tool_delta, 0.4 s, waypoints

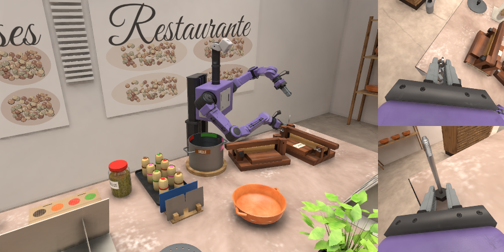R 732 733 1777, 92 38 3, 3 0 -100, 27. L 721 483 1811, 56 71 -43, -61 0 -79, 18. Base. Camera 752, -1 37 93, 100 3 0

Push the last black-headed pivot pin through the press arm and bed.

R515500494500500500473 L500500500500500500482 B500500500
